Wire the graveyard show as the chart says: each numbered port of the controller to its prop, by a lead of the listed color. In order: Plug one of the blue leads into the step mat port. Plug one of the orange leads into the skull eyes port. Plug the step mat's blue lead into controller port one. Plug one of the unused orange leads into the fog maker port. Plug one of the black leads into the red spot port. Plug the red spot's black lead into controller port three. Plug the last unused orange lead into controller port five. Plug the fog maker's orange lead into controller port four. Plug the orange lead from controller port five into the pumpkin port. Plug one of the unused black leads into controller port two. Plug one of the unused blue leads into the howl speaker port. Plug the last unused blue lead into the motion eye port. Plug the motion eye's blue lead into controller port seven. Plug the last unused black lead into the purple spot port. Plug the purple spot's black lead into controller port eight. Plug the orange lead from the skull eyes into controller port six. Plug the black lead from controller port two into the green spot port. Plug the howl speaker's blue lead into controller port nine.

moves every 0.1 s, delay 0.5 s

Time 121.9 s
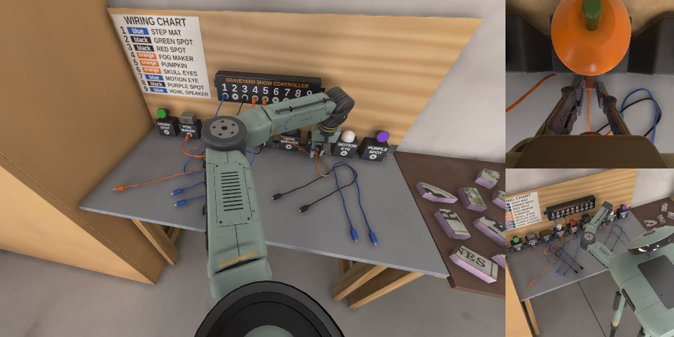C546 R564628397505597526598500482026e485568333 E511546

R473466471500517500500e460482484
R463477469500527501500
R457488471499535501500
R457496473498538500500
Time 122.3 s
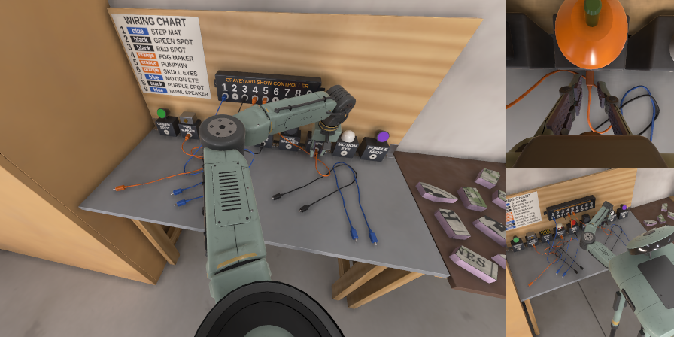C546 R564624394505597525598500481026e481565332 E511546

R459501476498539500500e455517475
R459502477499540500500e461516475
R460502478499541500500e468517477
R462502478499542500500e473519479
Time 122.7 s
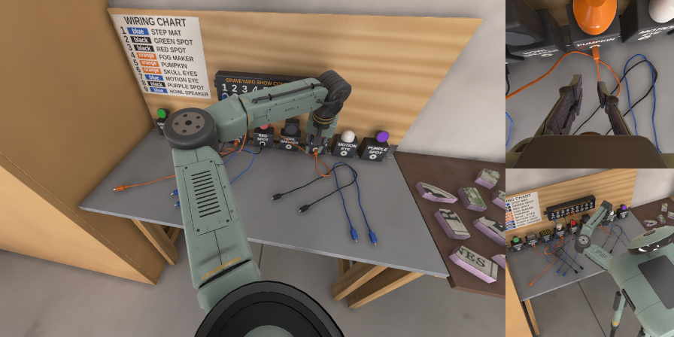C546 R551611382512597523588500453026e461561324 E511546

R463502479499541500500e479517482
R462501478499542500500e482514483
R462502478499542500500e485514485
R462501479499542500500e487510486
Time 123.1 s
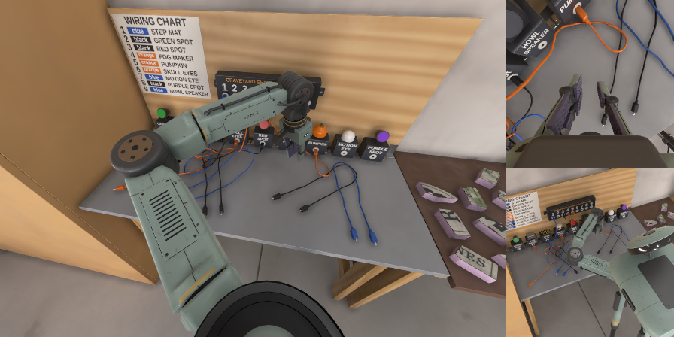C546 R533611371523597512547500412026e444569313 E511546

R461502479499542501500e487496484
R460502478499541501500e486480480
R458501477499541500500e486472477
R458500477499539500500e486466472
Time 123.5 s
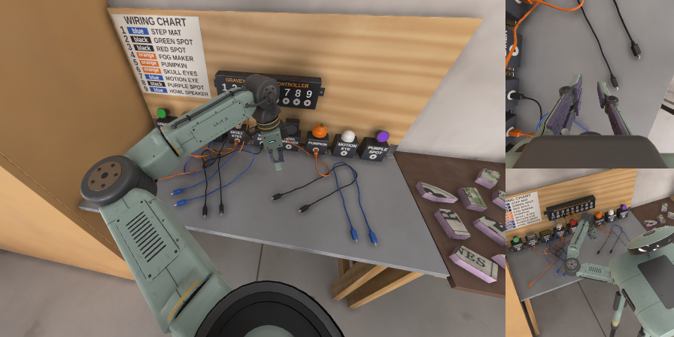C546 R517611362526597497488500401026e435576305 E511546

R455502476500538500500e487469470
R454505475500536500500e487476468
R461509479499528500500e491482474
R468514483499521500500e493487478
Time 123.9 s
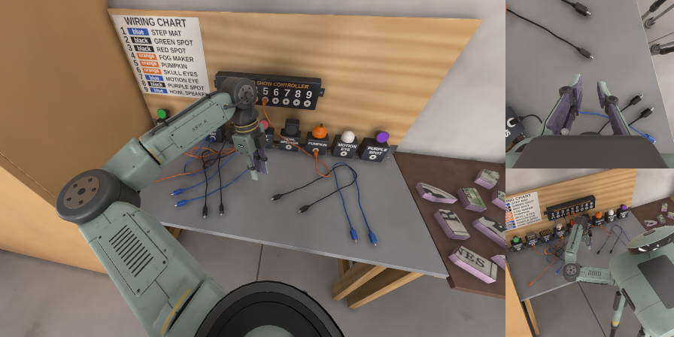C546 R500612353519597482432500426026e429570296 E511546

R482515490499512500500
R492514496500505501500
R499509500
R501503500500500500500
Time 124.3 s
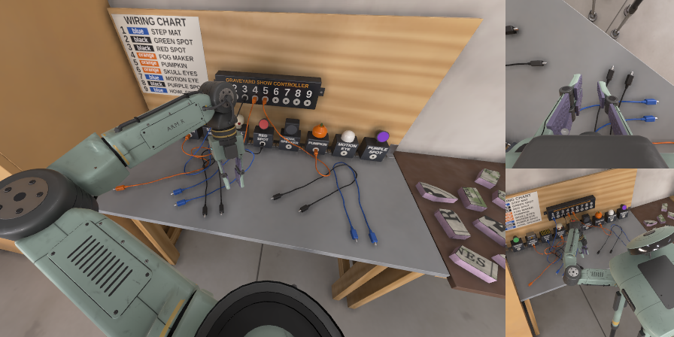C546 R481614342507597475404500472026e423559283 E511546

R500501500
hold
hold
hold
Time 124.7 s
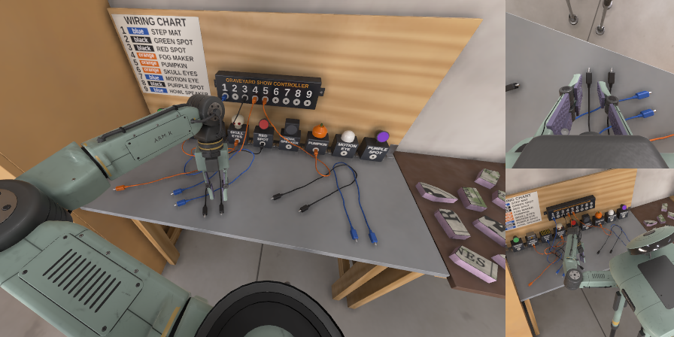C546 R474620339503596474401500487026e422559279 E511546

hold
hold
hold
R502508500
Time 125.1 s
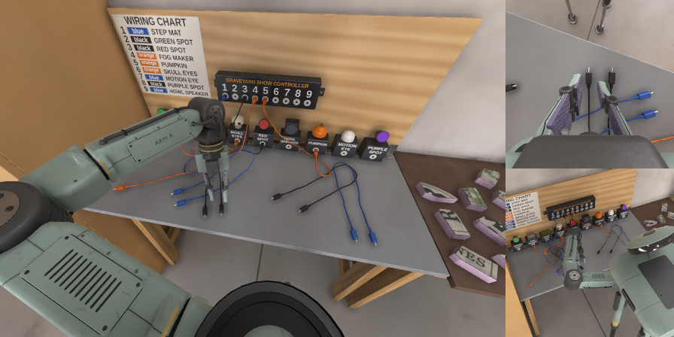C546 R474620339503596474401500487026e422560279 E511546

R503517499
R503521499e499508502
R501520500e500508503
R500516500e499508501
R500512500e499506500
R500506500e499502499
R500503500
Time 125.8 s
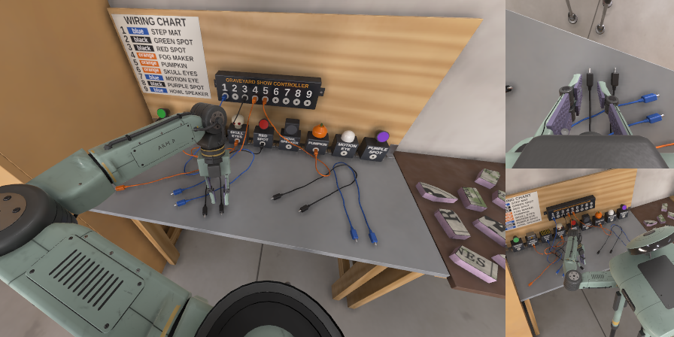C546 R475626338503596474401500487026e421563280 E511546

hold
hold
R500500500500500500474
hold
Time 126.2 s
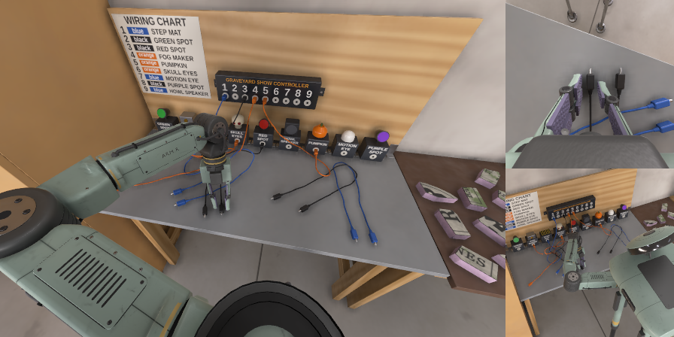C546 R475631338503596474401500487026e421565281 E511546

hold
hold
hold
hold
hold
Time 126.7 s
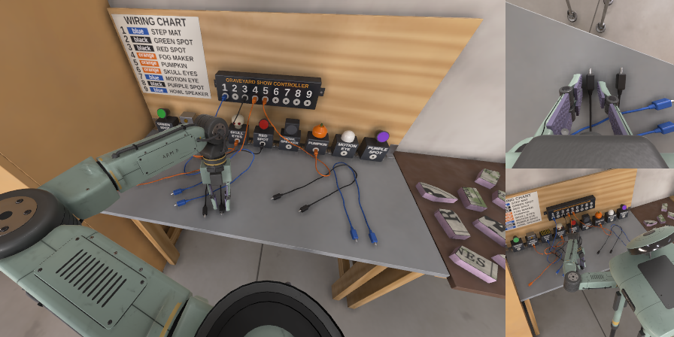C546 R475632338503596474401500487024e421565281 E511546

hold
hold
hold
R500491500
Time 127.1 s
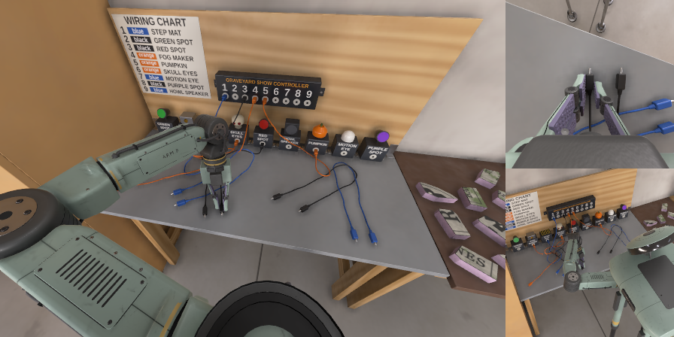C546 R475632338503596474401500487013e421565281 E511546

R500481501
R501465505e504482501
R500452510e508475505
R501447522499499500500e514474515
R502449533499495500500e519477524
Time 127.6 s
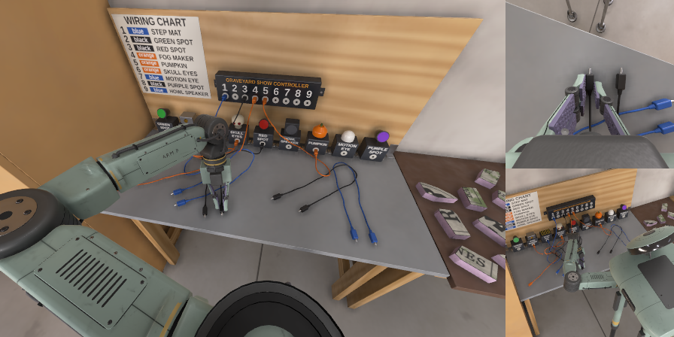C546 R475631338503596474401500487013e421565281 E511546

R503461536499482500500e518481522
R503471534500468500500e514484515
R502480529500460500500e509487507
R502483527500457500500e507488503
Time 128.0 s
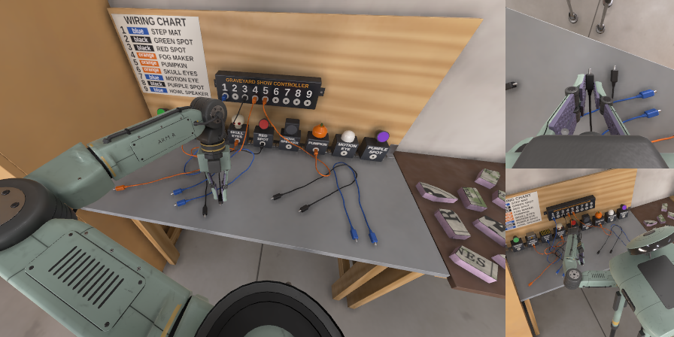C546 R475615342503597474401500487013e424556283 E511546

R502485525500458500500e505488499
R502485524501457500500e502494499
R502486522501458500500e499500498
R501487522500458499500e497504498
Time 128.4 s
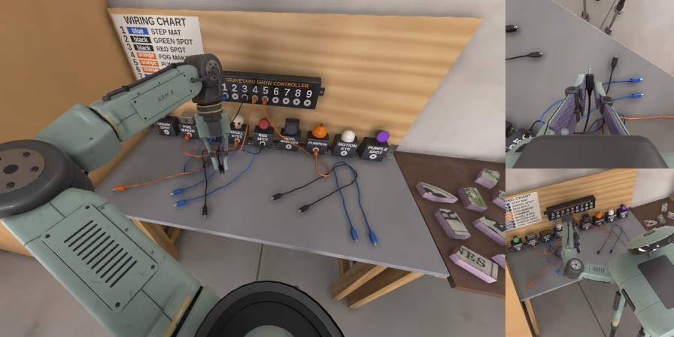C546 R476599356512596475411500454013e431548290 E511546

R501487522500457499500e498503499
R501487522500457500500e498504499
R501487522501456500500e499502500
R501487523501457500500e500502502
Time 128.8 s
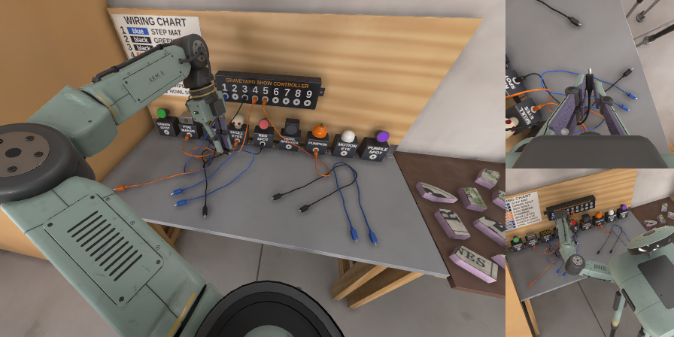C546 R477592367524596487456499410013e432546290 E511546

R501487523501457500500e502503506
R502488524501457500500e505502510
R502489526501457500500e510498513
R502489529501459500500e514498518
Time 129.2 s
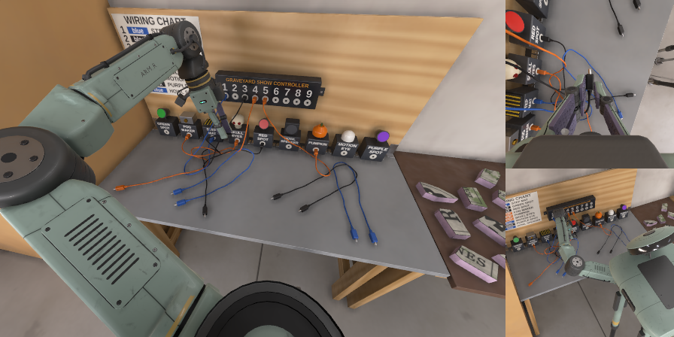C546 R477586377528596504518499402013e432547290 E511546

R503492534501462500500e520496523
R504496538501467500500e526497529
R506502538501480500500e526508532
R507506536e526510531
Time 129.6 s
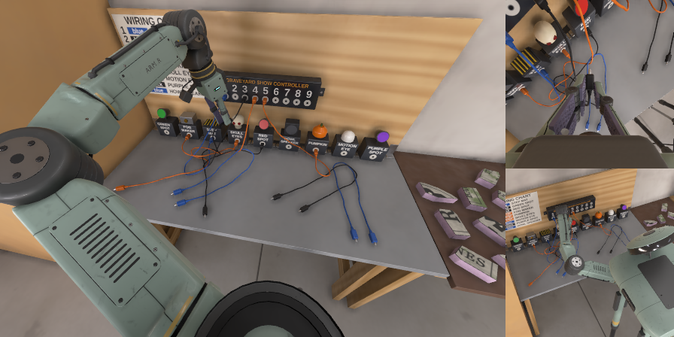C546 R478581387520596521574500433013e434547294 E511546

R505506528
R503503516501500501500
R501501507
R500501502500500500500
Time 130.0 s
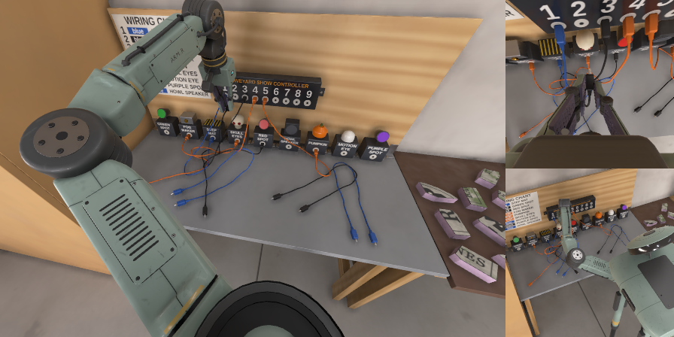C546 R479578402507596528598500479013e444548307 E511546

hold
hold
hold
hold
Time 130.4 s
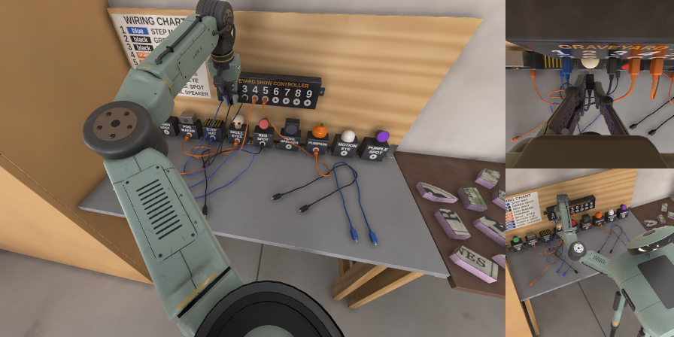C546 R481580412505595529598500482013e451550313 E511546

hold
R501499504498500501500
R502497507495500501500
R502498508
R502500508
R501500508
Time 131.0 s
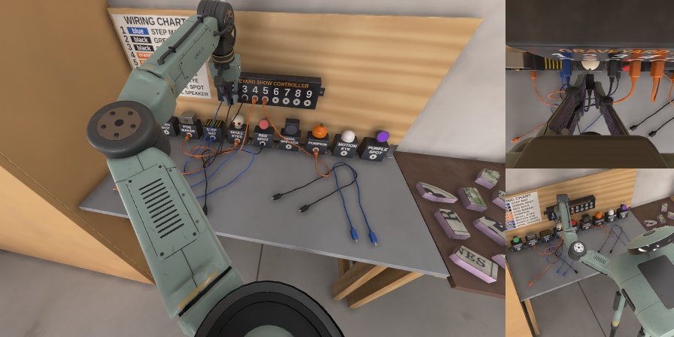C546 R481580413506596529598500482013e451550313 E511546

R502499508
R502499508
R502499509
R502499508
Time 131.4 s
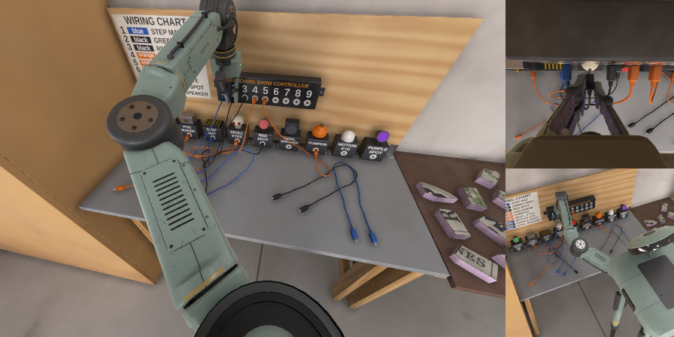C546 R482579415505597524598500482013e458549318 E511546

R502500508
R502500506
hold
hold
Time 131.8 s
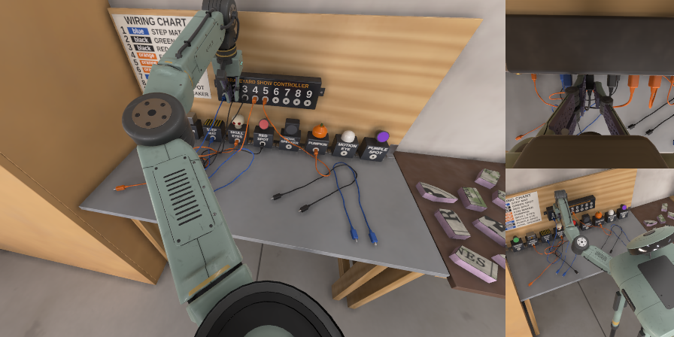C546 R482579418505597523598500482013e462549321 E511546

R501500501
R500500498
R500500497
hold
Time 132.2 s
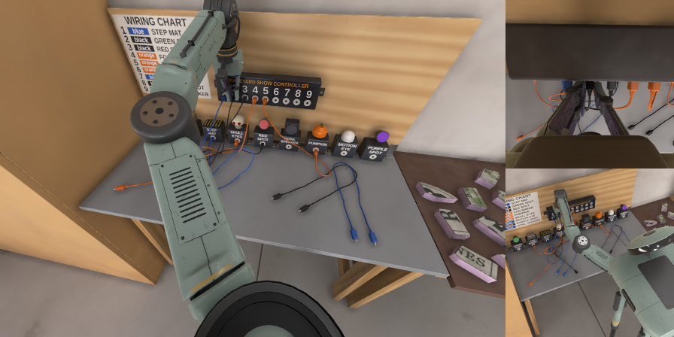C546 R483579419504597523598500482013e463550321 E511546

hold
R500499500500500500500
hold
hold
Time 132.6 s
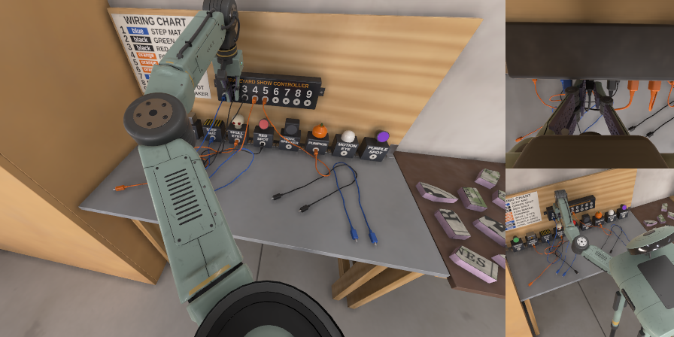C546 R482580418504597525598500482013e460550319 E511546

hold
R500500499500500500513
hold
hold
R500500500
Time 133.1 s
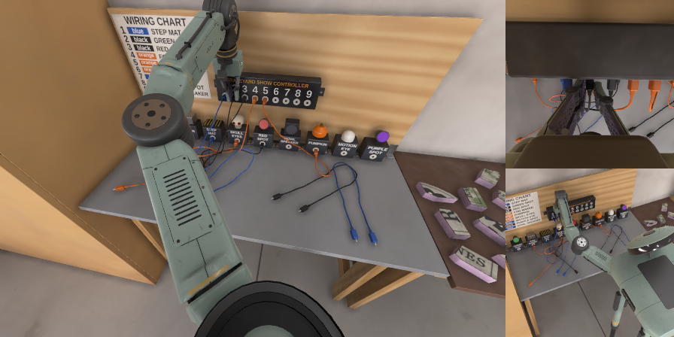C546 R482580419504597525598500482013e461550320 E511546

R500499500
R499494496
R498488489499500500500
R495486473499498500500
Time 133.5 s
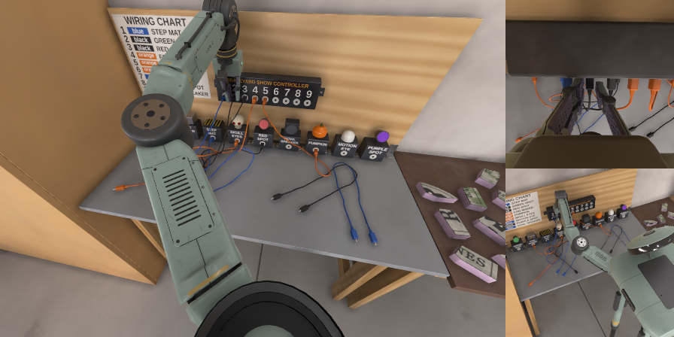C546 R482579418504597526598500482023e460550320 E511546

R491487456500493500500e460490467
R486492445500483500500e455489458
R485498441499473500500e460488455
R481505446499467500500e468489457
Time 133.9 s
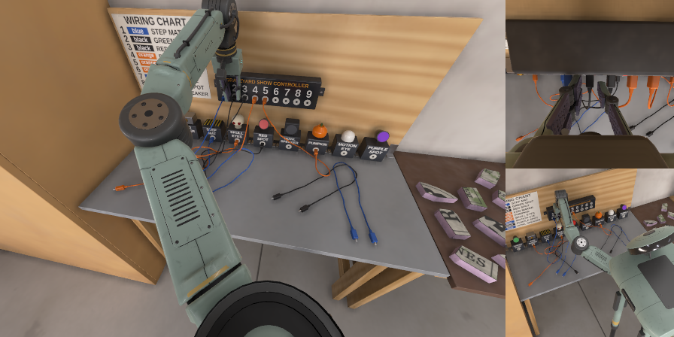C546 R482577416505597525598500482026e459549318 E511546

R476509450499463499500e474490460
R471513456499461499500e480492465
R468516462499460500500e485493470
R466519467499459500500e486503478
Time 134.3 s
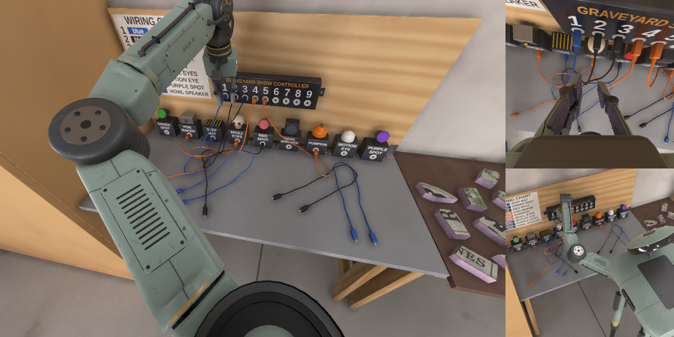C546 R477574395498597526600501505026e442544302 E511546

R464520470499458500500e486510483
R463522473499459500500
R464524473499459500500
R466528474499460500500e491504484
